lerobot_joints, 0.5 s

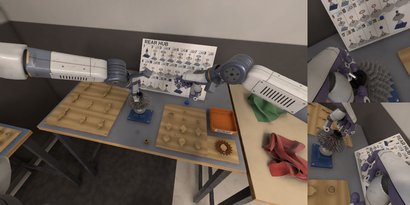R joints 79 34 -77 96 82 -48 0, 590 -4 196, 10 18 -98, 49 85 21, 30, tips 16 16 107, 16 79 108, 6 44 75, -10 40 66, -21 39 60. L joints 109 48 -123 109 58 -51 89, 590 198 139, 2 -17 -98, -99 -16 1, 19, tips 18 -22 107, 17 -70 107, 6 -44 70, -10 -40 63, -21 -39 56. Torso joints 703. Base. Head 13 45. Camera 128 19 591, 68 16 -71, 23 -97 0
{"right_j1.pos": 79.2, "right_j2.pos": 34.4, "right_j3.pos": -77.3, "right_j4.pos": 96.1, "right_j5.pos": 81.8, "right_j6.pos": -48.5, "right_j7.pos": -0.1, "right_grip.pos": 32, "right_thumb_x.pos": 15.8, "right_thumb_y.pos": 15.8, "right_thumb_z.pos": 106.9, "right_index_x.pos": 15.8, "right_index_y.pos": 78.6, "right_index_z.pos": 107.7, "right_middle_x.pos": 6.1, "right_middle_y.pos": 44.0, "right_middle_z.pos": 74.8, "right_ring_x.pos": -9.7, "right_ring_y.pos": 40.5, "right_ring_z.pos": 65.6, "right_little_x.pos": -21.1, "right_little_y.pos": 38.8, "right_little_z.pos": 59.5, "left_j1.pos": 108.7, "left_j2.pos": 48.1, "left_j3.pos": -122.6, "left_j4.pos": 109.3, "left_j5.pos": 57.7, "left_j6.pos": -50.8, "left_j7.pos": 89.2, "left_grip.pos": 20, "left_thumb_x.pos": 17.9, "left_thumb_y.pos": -22.2, "left_thumb_z.pos": 106.7, "left_index_x.pos": 17.3, "left_index_y.pos": -69.5, "left_index_z.pos": 107.2, "left_middle_x.pos": 6.4, "left_middle_y.pos": -43.8, "left_middle_z.pos": 70.5, "left_ring_x.pos": -10.0, "left_ring_y.pos": -40.2, "left_ring_z.pos": 62.7, "left_little_x.pos": -20.9, "left_little_y.pos": -39.3, "left_little_z.pos": 56.3, "t1.pos": 703.1, "forward.pos": 0.0, "left.pos": 0.0, "turn_left.pos": 0.0, "pan.pos": 13.1, "tilt.pos": 45.4}

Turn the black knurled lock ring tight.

{"right_j1.pos": 79.2, "right_j2.pos": 34.3, "right_j3.pos": -77.4, "right_j4.pos": 96.0, "right_j5.pos": 81.7, "right_j6.pos": -48.5, "right_j7.pos": -0.1, "right_grip.pos": 32, "right_thumb_x.pos": 15.4, "right_thumb_y.pos": 16.3, "right_thumb_z.pos": 107.0, "right_index_x.pos": 15.6, "right_index_y.pos": 78.4, "right_index_z.pos": 107.6, "right_middle_x.pos": 6.1, "right_middle_y.pos": 43.7, "right_middle_z.pos": 75.1, "right_ring_x.pos": -9.8, "right_ring_y.pos": 40.5, "right_ring_z.pos": 65.4, "right_little_x.pos": -20.9, "right_little_y.pos": 39.1, "right_little_z.pos": 59.6, "left_j1.pos": 105.9, "left_j2.pos": 51.9, "left_j3.pos": -120.3, "left_j4.pos": 98.3, "left_j5.pos": 97.4, "left_j6.pos": -33.7, "left_j7.pos": 17.3, "left_grip.pos": 5, "left_thumb_x.pos": 17.7, "left_thumb_y.pos": -35.0, "left_thumb_z.pos": 102.4, "left_index_x.pos": 19.1, "left_index_y.pos": -57.4, "left_index_z.pos": 102.9, "left_middle_x.pos": 6.4, "left_middle_y.pos": -43.9, "left_middle_z.pos": 64.5, "left_ring_x.pos": -9.9, "left_ring_y.pos": -41.2, "left_ring_z.pos": 57.2, "left_little_x.pos": -21.3, "left_little_y.pos": -40.7, "left_little_z.pos": 52.3, "t1.pos": 703.4, "forward.pos": 0.0, "left.pos": 0.0, "turn_left.pos": 0.0, "pan.pos": 13.1, "tilt.pos": 45.4}
